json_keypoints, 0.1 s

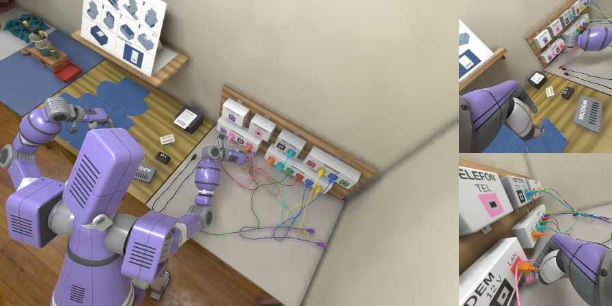R 663 -384 81, 74 -24 -62, -31 -95 0, 0, tips 10 45 122, 17 51 124, 6 45 63, -10 43 56. L 456 220 264, 0 -1 -100, -82 57 -1, 15, tips 15 -25 124, 15 -68 125, 6 -43 75, -10 -40 67. Base. Camera -61 -382 1251, 51 5 -86, 27 -96 10
{"right": {"points": [573.7, -355.7, 156.1, 666.1, -374.9, 81.3, 660.0, -393.9, 81.3], "thumb": [10.5, 45.0, 122.3], "index": [16.8, 51.2, 124.2], "middle": [6.5, 45.4, 62.9], "ring": [-10.1, 42.8, 56.1]}, "left": {"points": [455.9, 220.6, 384.3, 441.8, 229.8, 264.1, 470.8, 209.5, 264.4], "thumb": [15.0, -25.3, 124.4], "index": [15.1, -68.0, 125.3], "middle": [6.2, -43.3, 74.6], "ring": [-10.0, -40.1, 66.5]}, "base": [0.0, 0.0, 0.000]}

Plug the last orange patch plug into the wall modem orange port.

{"right": {"points": [584.8, -357.8, 157.5, 677.9, -376.1, 83.4, 672.0, -395.2, 83.4], "thumb": [18.4, 67.9, 110.8], "index": [21.6, 27.9, 111.6], "middle": [6.5, 45.3, 62.7], "ring": [-10.1, 42.0, 56.7]}, "left": {"points": [458.4, 220.2, 383.3, 443.9, 229.6, 263.2, 473.2, 209.2, 263.4], "thumb": [15.2, -24.6, 124.7], "index": [15.6, -68.3, 125.8], "middle": [6.1, -43.1, 74.5], "ring": [-10.0, -40.0, 66.6]}, "base": [0.1, 0.0, 0.000]}
